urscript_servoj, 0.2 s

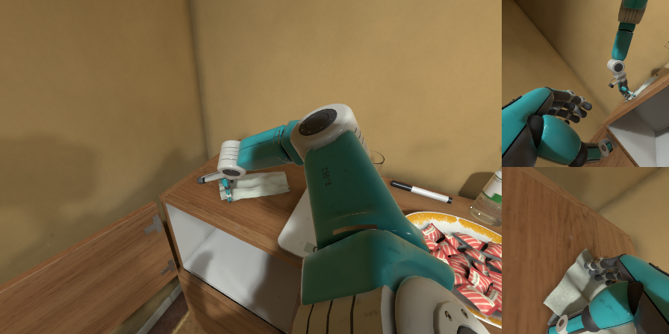R joints -51 110 27 79 67 -40 73, 376 -436 811, 0 0 -100, 68 -73 0, 63, tips 10 -6 82, 14 68 82, 3 68 82, -8 68 80, -18 66 69. L joints 52 56 -77 118 7 19 58, 290 -9 860, 8 -82 -56, -26 52 -81, 34, tips 10 -9 82, 14 -53 83, 2 -53 83, -8 -54 80, -18 -55 72. Torso joints 269. Head -60 33. Camera 99 -78 1178, 42 -73 -55, -87 -50 0
servoj([-0.8916, 1.9169, 0.4674, 1.3744, 1.1736, -0.6996, 1.2688]) # right
rq_move(0) # right
set_thumb([0.010, -0.006, 0.082]) # right
set_index([0.014, 0.068, 0.082]) # right
set_middle([0.003, 0.068, 0.082]) # right
set_ring([-0.008, 0.068, 0.080]) # right
set_little([-0.018, 0.066, 0.069]) # right
servoj([0.9125, 0.9700, -1.3487, 2.0601, 0.1238, 0.3300, 1.0112]) # left
rq_move(117) # left
set_thumb([0.010, -0.009, 0.082]) # left
set_index([0.014, -0.053, 0.083]) # left
set_middle([0.002, -0.053, 0.083]) # left
set_ring([-0.008, -0.054, 0.080]) # left
set_little([-0.018, -0.055, 0.072]) # left
set_torso([0.269])
set_head([-1.0465, 0.5762])

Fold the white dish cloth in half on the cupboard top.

servoj([-0.8458, 1.9015, 0.4655, 1.3903, 1.1818, -0.7340, 1.2392]) # right
set_index([0.014, 0.068, 0.083]) # right
set_ring([-0.008, 0.067, 0.080]) # right
set_little([-0.018, 0.068, 0.068]) # right
rq_move(116) # left
set_ring([-0.008, -0.053, 0.080]) # left
